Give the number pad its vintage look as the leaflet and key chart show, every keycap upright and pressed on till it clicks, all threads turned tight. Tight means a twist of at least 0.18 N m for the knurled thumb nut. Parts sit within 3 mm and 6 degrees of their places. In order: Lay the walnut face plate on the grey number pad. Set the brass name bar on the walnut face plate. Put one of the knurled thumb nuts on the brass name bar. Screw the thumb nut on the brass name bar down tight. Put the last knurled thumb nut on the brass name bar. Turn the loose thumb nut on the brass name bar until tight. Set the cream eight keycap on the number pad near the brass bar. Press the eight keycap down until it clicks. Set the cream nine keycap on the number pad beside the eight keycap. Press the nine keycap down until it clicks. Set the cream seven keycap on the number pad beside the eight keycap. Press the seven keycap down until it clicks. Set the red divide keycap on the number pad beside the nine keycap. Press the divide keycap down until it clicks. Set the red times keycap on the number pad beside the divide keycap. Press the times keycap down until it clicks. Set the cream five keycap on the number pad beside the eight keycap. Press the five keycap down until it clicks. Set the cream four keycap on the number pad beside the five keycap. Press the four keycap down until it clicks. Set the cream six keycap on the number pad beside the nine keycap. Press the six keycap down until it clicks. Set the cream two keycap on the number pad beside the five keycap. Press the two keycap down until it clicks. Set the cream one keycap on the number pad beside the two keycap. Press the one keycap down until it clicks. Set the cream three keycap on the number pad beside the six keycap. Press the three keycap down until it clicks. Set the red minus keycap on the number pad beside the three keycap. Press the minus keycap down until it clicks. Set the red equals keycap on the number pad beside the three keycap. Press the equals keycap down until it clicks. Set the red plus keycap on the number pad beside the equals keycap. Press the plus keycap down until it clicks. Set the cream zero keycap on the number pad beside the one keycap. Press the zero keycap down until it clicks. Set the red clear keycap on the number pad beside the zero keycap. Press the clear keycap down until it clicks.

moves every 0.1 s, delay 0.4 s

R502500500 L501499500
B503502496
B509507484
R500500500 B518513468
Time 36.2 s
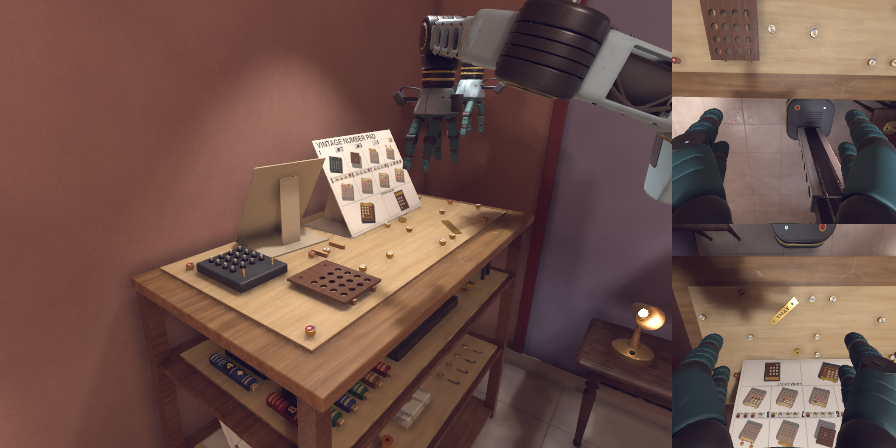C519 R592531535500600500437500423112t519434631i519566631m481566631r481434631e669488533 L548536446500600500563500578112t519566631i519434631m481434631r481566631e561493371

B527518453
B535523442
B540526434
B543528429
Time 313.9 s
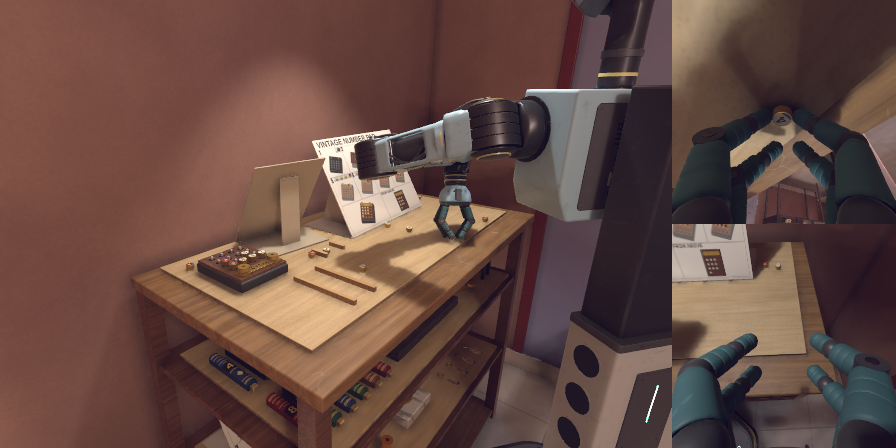C519 R654570560441561553567500575048t519468631i519532631m481532631r481468631e750521491 L584599510497595470600500491019t519516631i519481631m481492631r481517631e524542480

L499500498r500499502
Lr500497501
Lr500495500
Lr500494500
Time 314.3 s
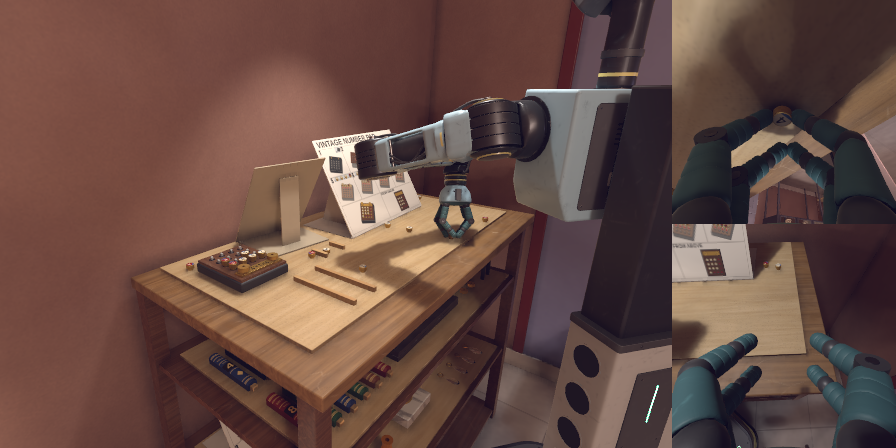C519 R654570560441561553567500575048t519468631i519532631m481532631r481468631e750521491 L584599510497595470600500491015t519514631i519482631m481497629r481511630e524542480

Lt500498499i500502499r500497499
Lt500493497i500510497m500509496r500491496
Lt500488495i500517493m500516491r500484491
L499499499t500486494i500521492m500520489r500481489
Lt500488495
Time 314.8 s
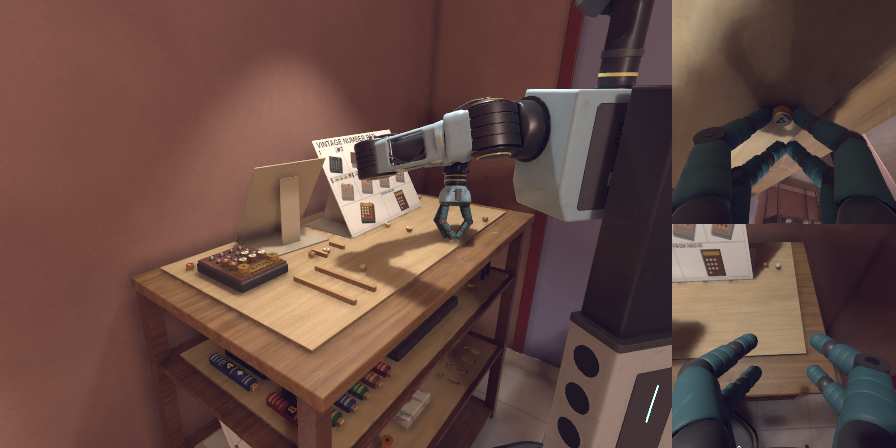C519 R654570560441561553567500575048t519468631i519532631m481532631r481468631e750521491 L583599510497595470600500491018t519515632i519481631m481495631r481509632e524542480

Lr500482490
Li500519492
hold
L500497499
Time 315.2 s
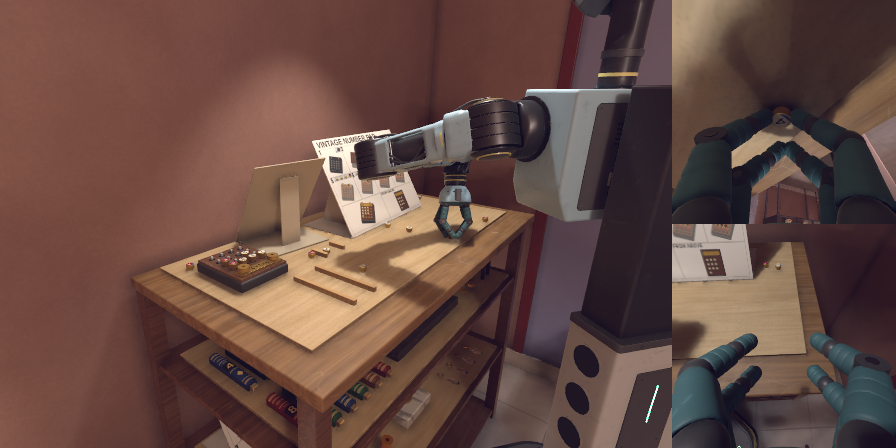C519 R654570560441561553567500575048t519468631i519532631m481532631r481468631e750521491 L583599510497595470600500491013t519512630i519483631m481496630r481507631e524542480

L498495498501498500500
L488492495503492500500
L475490490505483500500
L455488483507471500500
L438488477508460499500
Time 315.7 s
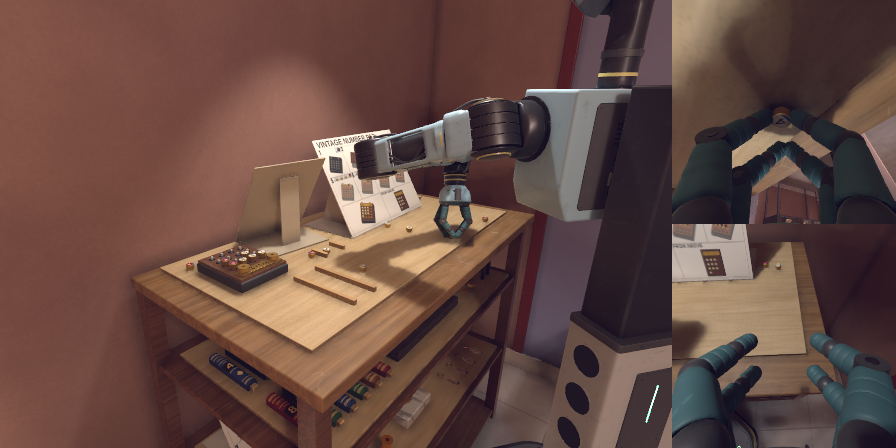C519 R654570560441561553567500575048t519468631i519532631m481532631r481468631e750521491 L583599510497595470600500491013t519512630i519483631m481496630r481507631e524542480

L425488473508452498500
L419489469507449496500
L417490468505448495500
L417491467503449493500
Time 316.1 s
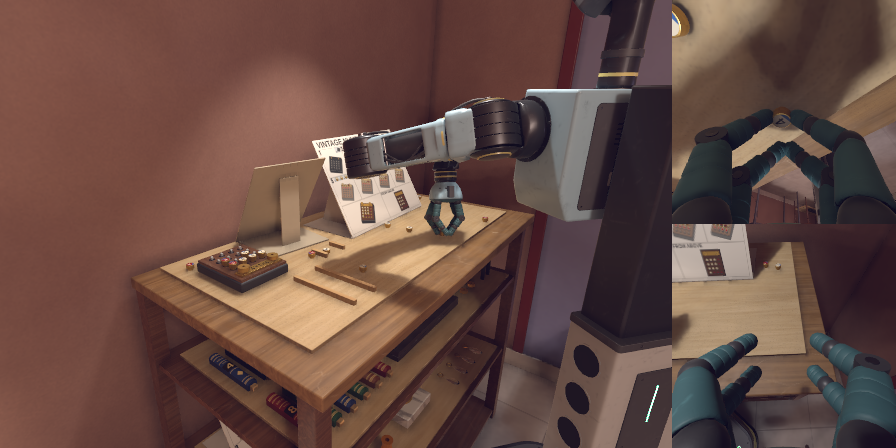C519 R654570560441561553567500575048t519468631i519532631m481532631r481468631e750521491 L574596507503597476599500513013t519512630i519483631m481496630r481507631e517540473

L417492467501451492500
L417491467499454491500
L417491465498457490500e516471445
L418490464497461490500e516480457
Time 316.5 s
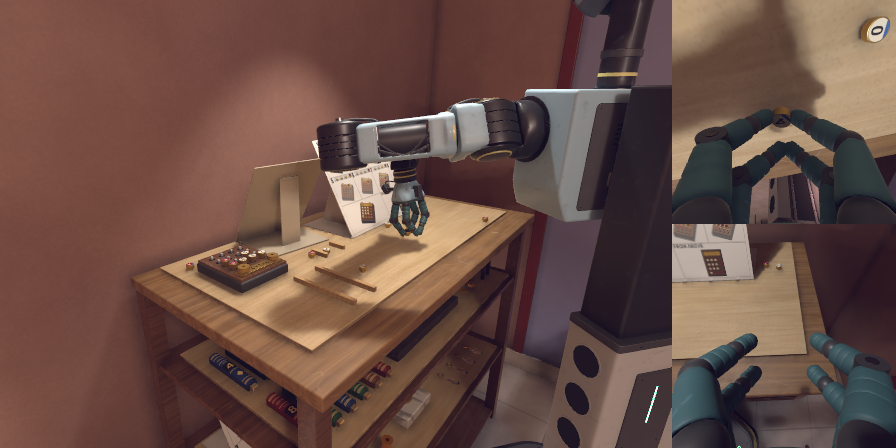C519 R653570560441561553567500575048t519468631i519532631m481532631r481468631e750521491 L552593499517598488581493559013t519512630i519483631m481496630r481507631e504529441

L420490462497466491500
L421489461497471492500
L422488461497477493500
L422488462497483495500
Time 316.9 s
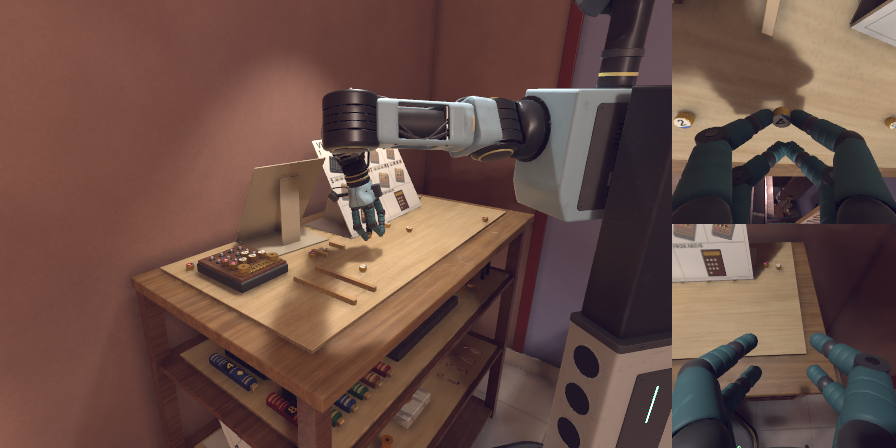C519 R654570560441561553567500575048t519468631i519532631m481532631r481468631e750521491 L522590488532595502533487594013t519512630i519483631m481496630r481507631e507516415

L422489465496490498500
L421491470495495502500
L423497480493498505500
L428503492492500508500
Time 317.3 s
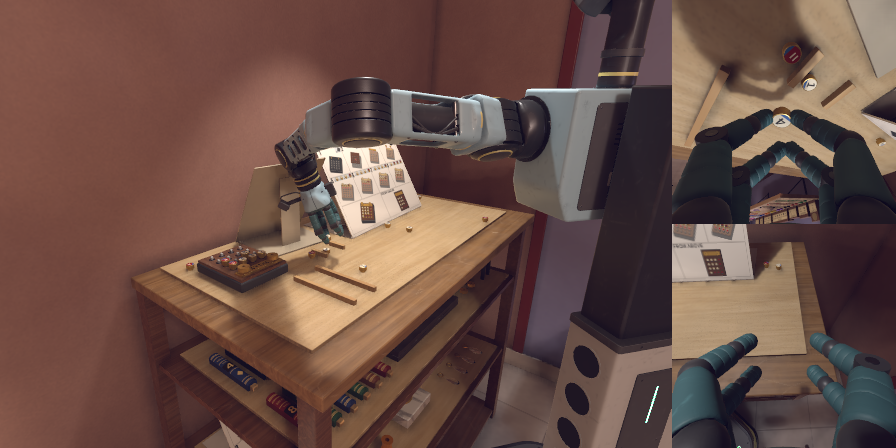C519 R653570560441561553567500575048t519468631i519532631m481532631r481468631e750521491 L496586476539591511499488599013t519512630i519483631m481496630r481507631e511512407

L444509501492500508500
L461511506493501507500
L479509506
L492505504497501503500
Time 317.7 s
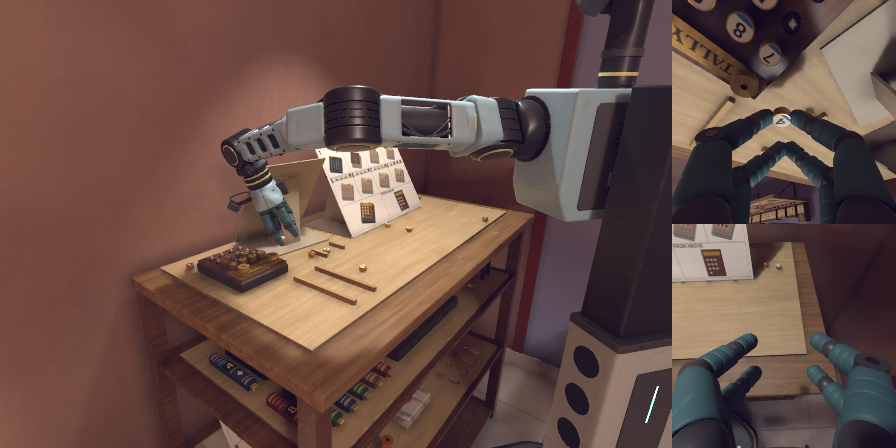C519 R653570560441561553567500575048t519468631i519532631m481532631r481468631e750521491 L469583467537592510492493599013t519512630i519483631m481496630r481507631e508515413

hold
hold
hold
hold
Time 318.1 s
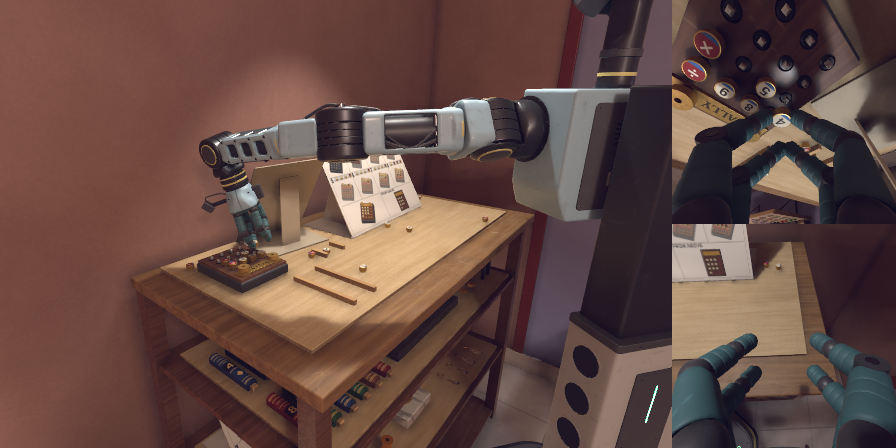C519 R653570560441561553567500575048t519468631i519532631m481532631r481468631e750521491 L456586468532595504492499600013t519512630i519483631m481496630r481507631e504522427

hold
hold
L503499500
hold
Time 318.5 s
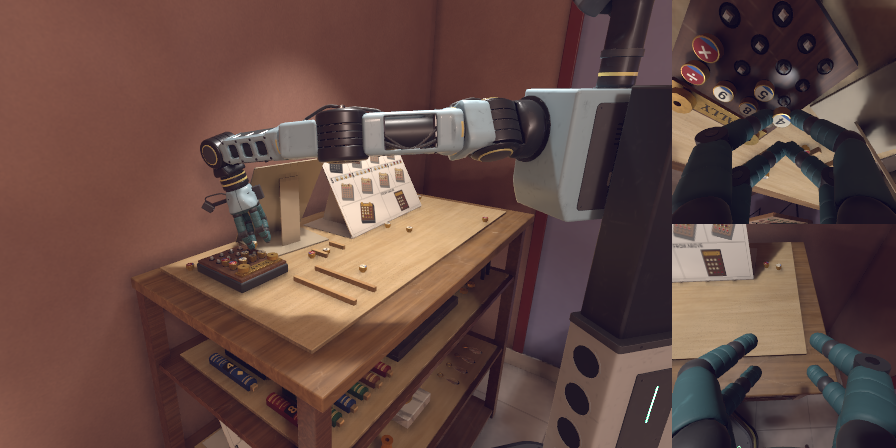C519 R653570560441561553567500575048t519468631i519532631m481532631r481468631e750521491 L456587469531595503493500600013t519512630i519483631m481496630r481507631e504523428

hold
hold
hold
L501500500
L501502500
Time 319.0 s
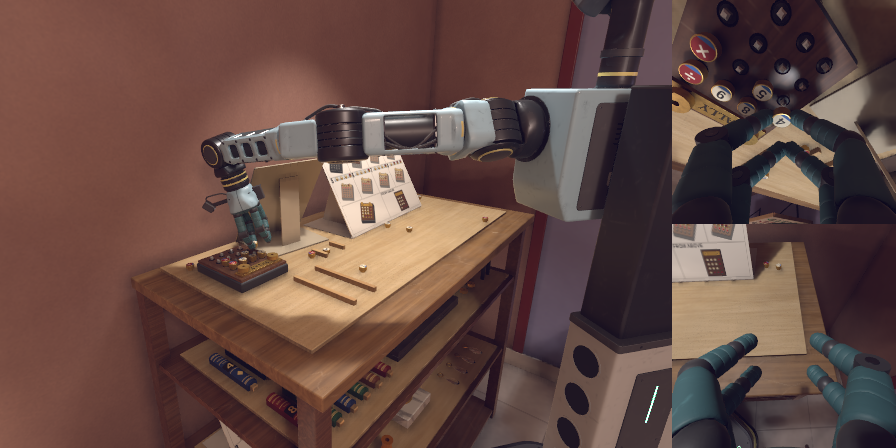C519 R653570560441561553567500575048t519468631i519532631m481532631r481468631e750521491 L456587469530595502493500600013t519512630i519483631m481496630r481507631e504523428

L501505500
L501508500
L501509500
L501508500t500489496i500520491
L501505500
hold
